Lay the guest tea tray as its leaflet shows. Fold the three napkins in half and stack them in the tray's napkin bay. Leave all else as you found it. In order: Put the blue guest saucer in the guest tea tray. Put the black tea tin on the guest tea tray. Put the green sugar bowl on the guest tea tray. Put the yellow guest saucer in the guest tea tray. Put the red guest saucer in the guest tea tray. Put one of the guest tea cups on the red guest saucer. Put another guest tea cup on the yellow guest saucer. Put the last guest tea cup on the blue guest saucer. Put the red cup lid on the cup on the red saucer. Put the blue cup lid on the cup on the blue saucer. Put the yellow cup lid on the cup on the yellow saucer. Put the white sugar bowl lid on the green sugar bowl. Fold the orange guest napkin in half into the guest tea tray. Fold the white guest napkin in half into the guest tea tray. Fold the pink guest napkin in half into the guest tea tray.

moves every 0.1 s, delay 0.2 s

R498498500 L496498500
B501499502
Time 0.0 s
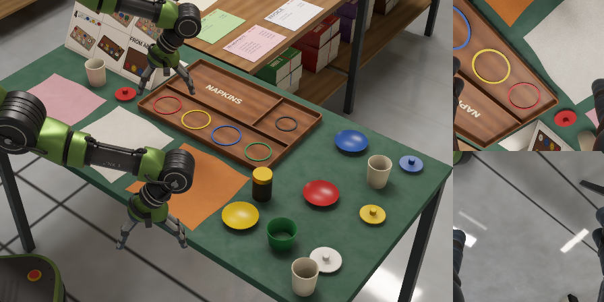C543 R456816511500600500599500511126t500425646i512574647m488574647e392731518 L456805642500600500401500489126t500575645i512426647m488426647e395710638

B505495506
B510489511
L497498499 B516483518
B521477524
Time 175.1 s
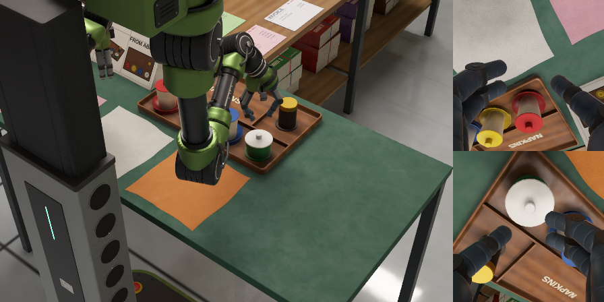C543 R522812625500600499401500486034t500474645i512525647m488525646e484783544 L409801662499600500472500596044t500531646i512470647m488470647e382779574

R483507469501486500500i500502500 L525516468500516499500
R481508467500485500500t500497500i500503500m500503500 L528518465500518499500
R480509466500484500500m500502500 L530520464500519499500
R480510466500483500500t500498500i500503500m500502500 L531520463500520499500
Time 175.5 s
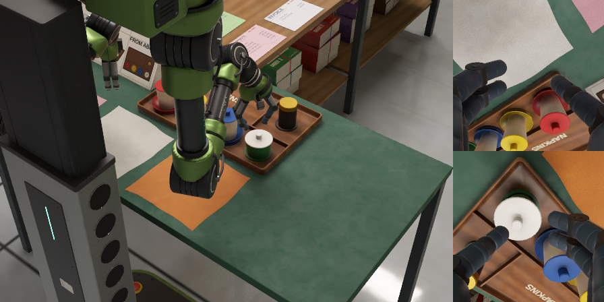C543 R518814617500600500404500474039t500471645i512528647m488528647e481783534 L416806654499600500486500599044t500531646i512470647m488470647e374777569

R479511466500483500500i500502500 L530521463500520499500
R479513467500484500500t500499500i500501500m500501500 L530521463500520499500
R479514468500485500500 L530522463499520499500
R479516469500486500500 L529522464499519500500
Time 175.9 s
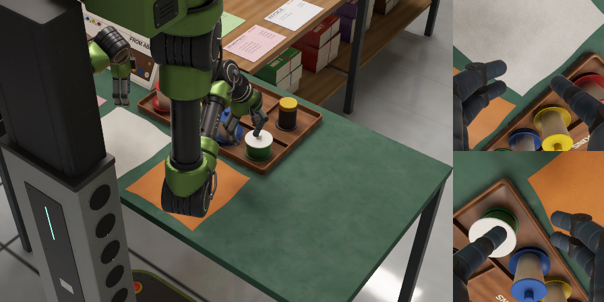C543 R511818605500600500410500456044t500469645i512530647m488530647e478782518 L426812642499600501509499600044t500531646i512470647m488470647e360773571

R479518470500486500500 L528523464499518500500
R479520471500486500500 L528524464499517500500
R478521472500486500500 L527525464500517499500
R479522473500487501500 L526526464500517499500
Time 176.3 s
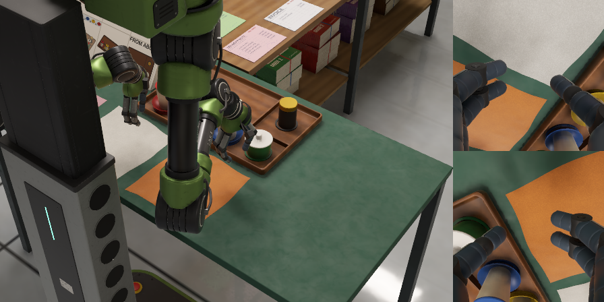C543 R505823595501600500419501442044t500469645i512530647m488530647e476779503 L436820630499600501530500595044t500531646i512470647m488470647e352772581

R478522473501487501500 L525527464499516499500
R479522473501487501500 L525527464499516499500
R480520475500488500500 L523524467499515500500
R483518479500490500500 L520521471499513500500
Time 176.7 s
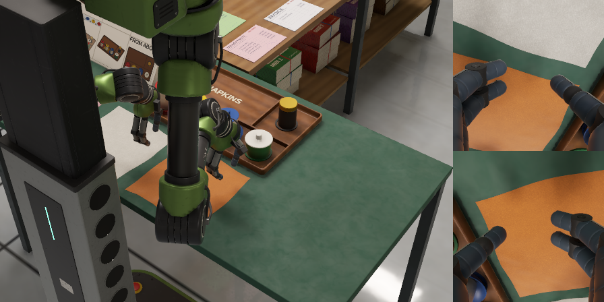C543 R498830586500600500429500430044t500469645i512530647m488530647e477773490 L445829619500600501547499588044t500531646i512470647m488470647e351773594

R487514484500492500500 L516516478499510500500
R491510489500494500500 L511512484499507500500
R494505493 L506507491
L502503496500502499500
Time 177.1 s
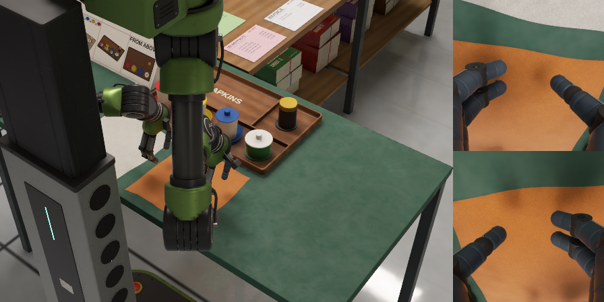C543 R492836580501600500437501422044t500469645i512530647m488530647e481768481 L452835610500600500560500580044t500531646i512470647m488470647e355776601

hold
R500500500
hold
hold
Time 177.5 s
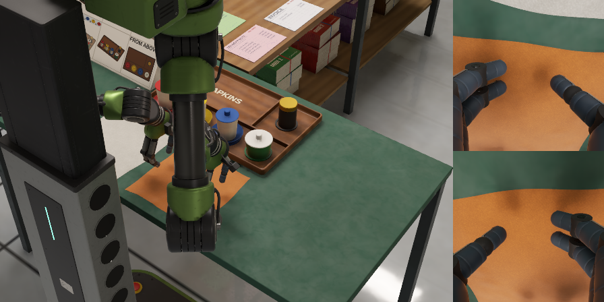C543 R491837578501600500439501421044t500469645i512530647m488530647e483767479 L453837608500600500562500579044t500531646i512470647m488470647e356776602

hold
hold
R499500501 L500500501
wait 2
R500500500
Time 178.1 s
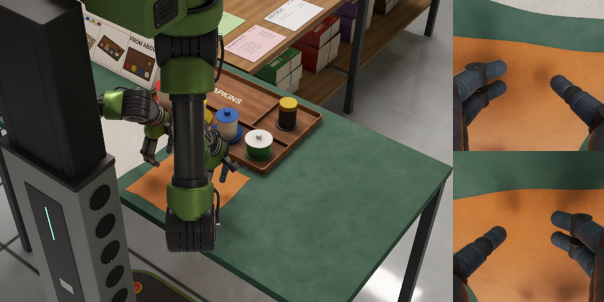C543 R491837578500600500439501421044t500469645i512530647m488530647e483767479 L453837608500600500562500579044t500531646i512470647m488470647e356776602

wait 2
R500507500500500501500 L500507500500500501500
R500513500499500501500 L500513500499500501500
R500518500 L501519501
R500519500499500501500 L501520501499500501500
